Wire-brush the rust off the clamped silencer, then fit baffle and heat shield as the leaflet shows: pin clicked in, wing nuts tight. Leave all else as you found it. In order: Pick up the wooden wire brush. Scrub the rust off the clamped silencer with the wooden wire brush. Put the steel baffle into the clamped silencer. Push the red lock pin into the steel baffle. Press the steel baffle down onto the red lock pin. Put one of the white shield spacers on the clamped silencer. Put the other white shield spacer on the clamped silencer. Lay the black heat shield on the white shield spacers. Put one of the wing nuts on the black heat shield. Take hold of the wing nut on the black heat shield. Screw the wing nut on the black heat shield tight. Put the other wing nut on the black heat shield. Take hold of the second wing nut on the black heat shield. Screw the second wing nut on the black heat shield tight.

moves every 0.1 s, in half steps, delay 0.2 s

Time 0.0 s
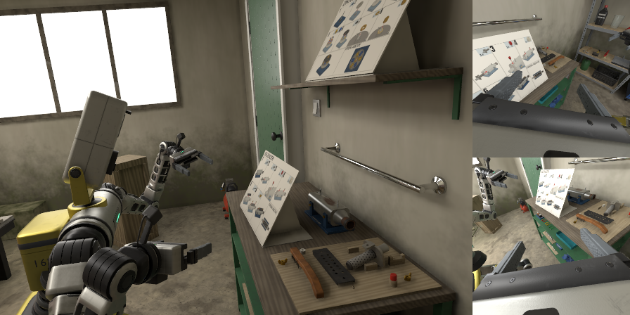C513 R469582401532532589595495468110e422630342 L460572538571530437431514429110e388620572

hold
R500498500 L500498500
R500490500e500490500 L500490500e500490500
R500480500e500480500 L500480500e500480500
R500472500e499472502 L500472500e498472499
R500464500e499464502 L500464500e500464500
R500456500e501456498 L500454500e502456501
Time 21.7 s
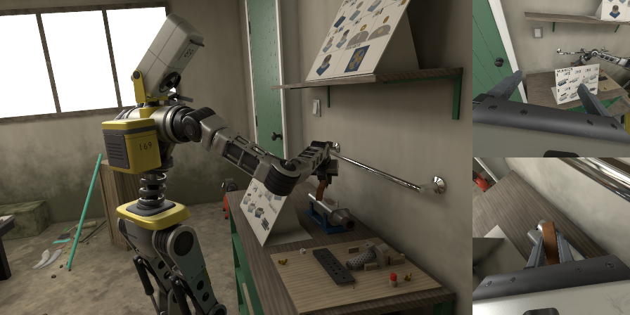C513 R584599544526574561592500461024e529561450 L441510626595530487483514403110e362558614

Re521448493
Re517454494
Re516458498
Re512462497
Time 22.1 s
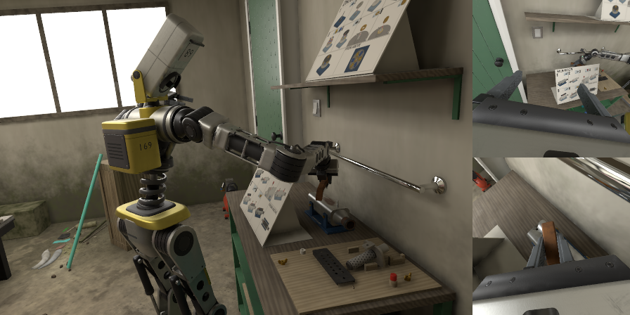C513 R584599544526574561592500461024e535548448 L441510626595530488483514403110e362558614

Re510466499
Re508470500
Re509472504
Re510474506
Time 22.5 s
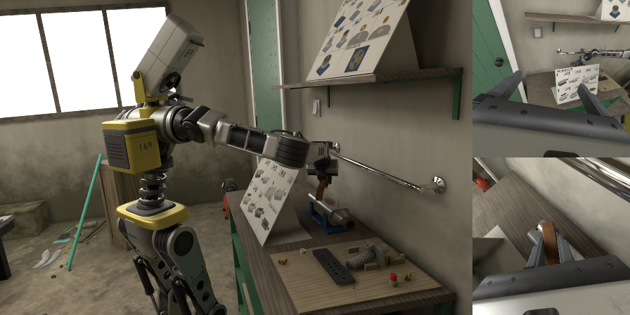C513 R584598544526574562592500461024e537541448 L441510626595530488483514403110e362558614

Re507478504
Re504480501
Re505480503
Re505482505
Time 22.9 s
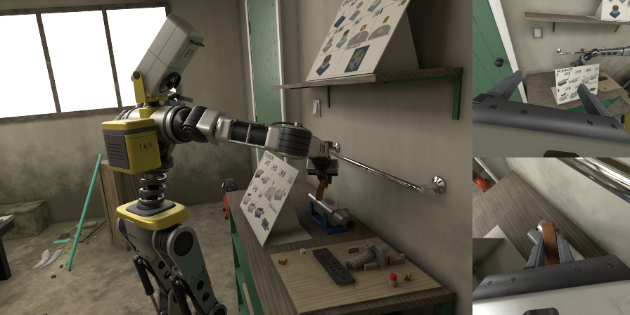C513 R584598544526574562592500461024e539536449 L441510626595530487483514403110e362558614

Re505482505
hold
Re505482505
hold
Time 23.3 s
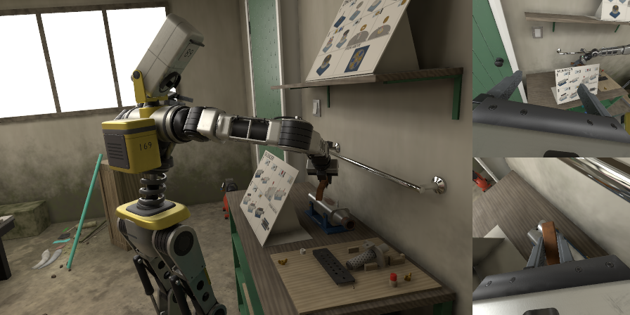C513 R584598544526574562592500461024e540533449 L441510626595530488483514403110e362558614

Re505478505
hold
Re506482507
Re506480509
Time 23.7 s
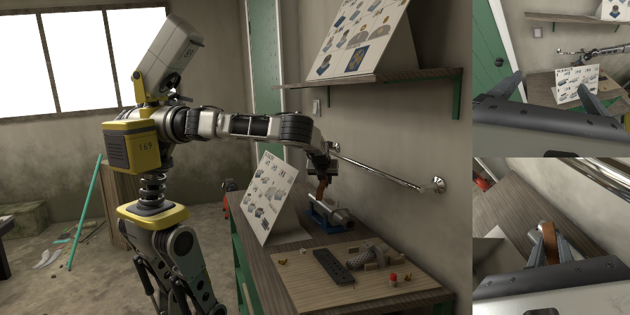C513 R584598544526574562592500461024e541529451 L441510626595530488483514403110e362558614

Re506480509
hold
hold
hold
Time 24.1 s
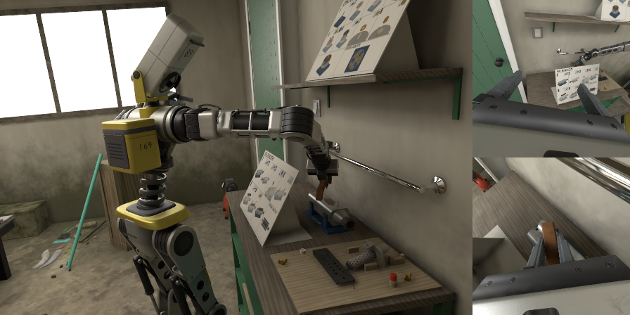C513 R584598544526574562592500461024e542525452 L441510626595530488483514403110e362558614

R499522504502502499500
R496542509
R497550511502500499500
R496546509502500499500
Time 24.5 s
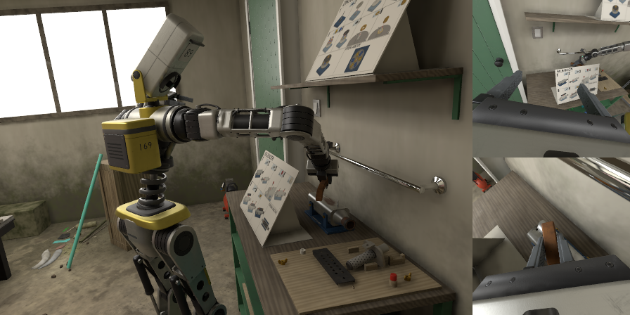C513 R584602545527574562592500460024e543526454 L441510626595530488483514403110e362558614

R497538505
R499526502
R500514500
hold
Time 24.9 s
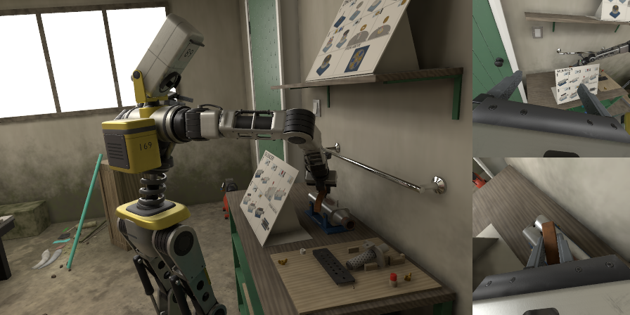C513 R583611546527573563592500460024e544529459 L441510626595530488483514403110e362558614

hold
hold
R502506485500504500500
R509506464500508500500
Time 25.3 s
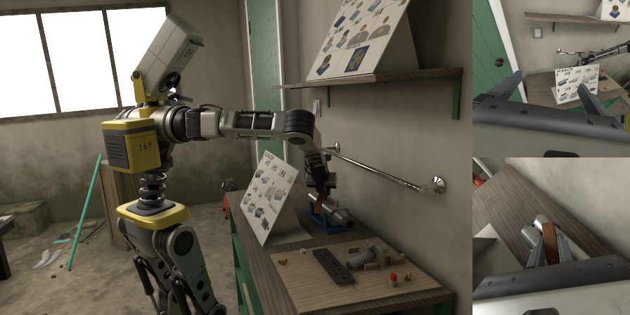C513 R583611547527573563592500460024e544529459 L441510626595530488483514403110e362558614

R514506443498514501500
R519508429498518501500
R518508427498518501500
R516508434498516501500
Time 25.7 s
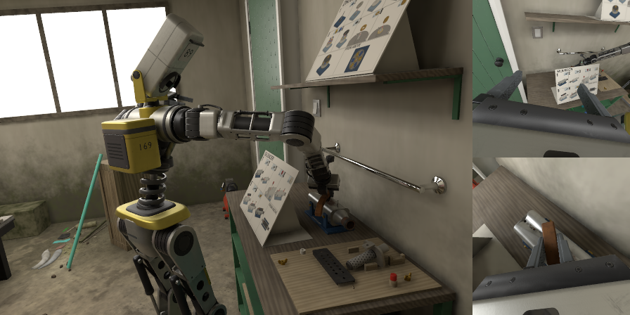C513 R586611537533573560588500452024e541529452 L441510626595530487483514403110e362558614

R509508464
R498508509498498501500
R487508545499488502500
R480506567501482502500
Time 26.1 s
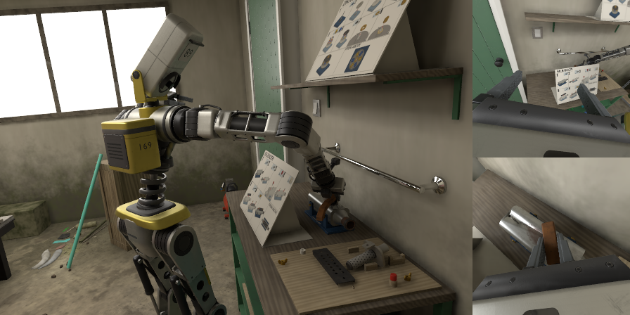C513 R588611530536573558585500447024e539529447 L441510625595530487483514403110e362558614

R480506567500482500500
R482506558498484501500
R491508529
R503508487500502500500
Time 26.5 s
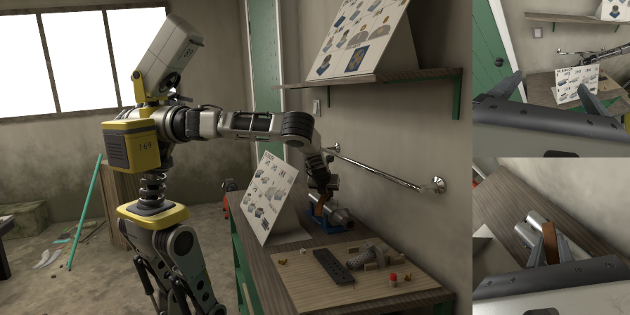C513 R584611544529573562591500458024e543530456 L441510626595530488483514403110e362558614

R512508449500512500500
R518508427498518501500
R518508425499518502500
R516508436499516502500
